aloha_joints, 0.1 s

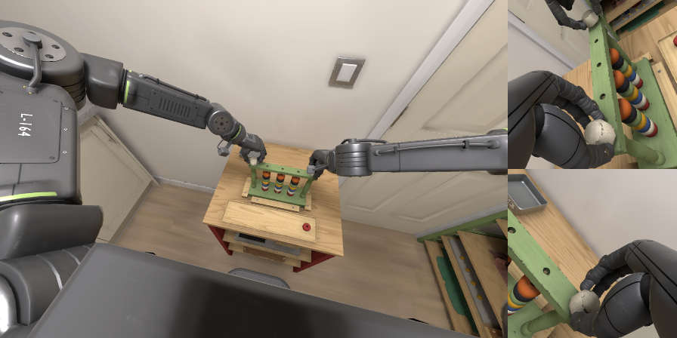R joints 110 39 -129 124 45 -53 93, 481 -113 1010, -1 0 -100, 98 20 -1, 21, tips 13 22 104, 20 55 105, 5 56 105, -8 34 49, -18 34 44. L joints 113 37 -136 108 116 -20 -24, 485 93 1008, 1 2 -100, -34 94 1, 21, tips 13 -22 104, 20 -56 105, 5 -56 105, -8 -35 49, -18 -34 44. Torso joints 808. Base. Head 12 54. Camera 125 16 1468, 57 12 -81, 21 -98 0
[1.974, 0.652, -2.374, 1.883, 2.025, -0.352, -0.417, 0.26, 0.013, -0.022, 0.104, 0.020, -0.056, 0.105, 0.005, -0.056, 0.105, -0.008, -0.035, 0.049, -0.018, -0.034, 0.044, 1.917, 0.681, -2.258, 2.157, 0.790, -0.932, 1.622, 0.26, 0.013, 0.022, 0.104, 0.020, 0.055, 0.105, 0.005, 0.056, 0.105, -0.008, 0.034, 0.049, -0.018, 0.034, 0.044, 0.808, 0.000, 0.000, 0.000, 0.210, 0.944]

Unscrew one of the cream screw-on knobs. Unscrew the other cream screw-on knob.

[2.097, 0.561, -2.546, 1.956, 1.693, -0.178, 0.142, 0.08, 0.015, -0.035, 0.100, 0.019, -0.049, 0.104, 0.005, -0.049, 0.102, -0.008, -0.035, 0.048, -0.018, -0.034, 0.043, 1.886, 0.772, -2.227, 2.135, 0.822, -0.766, 1.309, 0.08, 0.012, 0.036, 0.100, 0.019, 0.050, 0.104, 0.005, 0.049, 0.103, -0.008, 0.035, 0.048, -0.017, 0.034, 0.044, 0.807, 0.000, 0.000, 0.000, 0.209, 0.944]
